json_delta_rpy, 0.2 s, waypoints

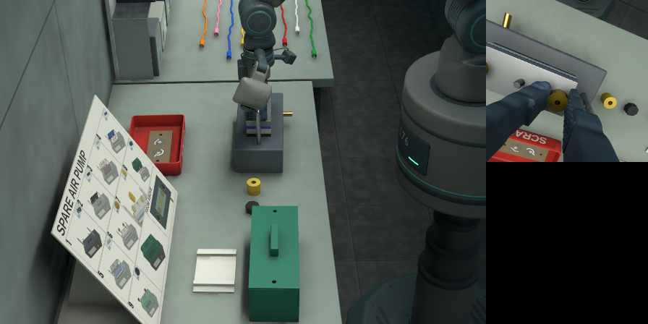R 499 -98 133, -1 0 -100, 24 97 0, 23. Camera 965 1348 1146, -22 -77 -60, -95 30 -2

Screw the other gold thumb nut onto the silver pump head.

{"arm": {"position": {"x": 6.3, "y": -3.0, "z": -2.1}, "rotation": {"roll": -0.1, "pitch": -0.4, "yaw": -31.0}, "grip": 0.00}}
